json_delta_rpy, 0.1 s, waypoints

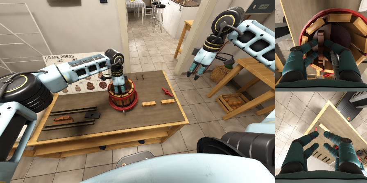R 399 -383 1150, 0 0 -100, -55 84 0, 12, tips 19 -14 131, 19 14 131, -19 14 131, -19 -15 131. L 501 -8 1010, -7 2 -100, 99 -13 -7, 14, tips 19 15 131, 19 -16 132, -19 -16 131, -19 15 131. Base. Camera 127 -21 1462, 60 -15 -79, -25 -97 0

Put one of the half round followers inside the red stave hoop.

{"right": {"position": {"x": -0.3, "y": -0.4, "z": 0.1}, "thumb": {"thumb_x": 0.0, "thumb_y": 0.2, "thumb_z": 0.3}, "index": {"index_x": 0.0, "index_y": 0.3, "index_z": 0.1}, "middle": {"middle_x": 0.0, "middle_y": 0.1, "middle_z": 0.0}, "ring": {"ring_x": 0.0, "ring_y": 0.5, "ring_z": -0.2}}, "left": {"position": {"x": -0.4, "y": 0.3, "z": 47.4}, "grip": 0.18, "thumb": {"thumb_x": 0.0, "thumb_y": 2.7, "thumb_z": 0.1}, "index": {"index_x": 0.0, "index_y": -2.9, "index_z": 0.1}, "middle": {"middle_x": 0.0, "middle_y": -2.1, "middle_z": 0.0}, "ring": {"ring_x": 0.0, "ring_y": 2.9, "ring_z": 0.0}}, "base": {"forward": 0.0, "left": 0.1, "turn_left": 0.0}}
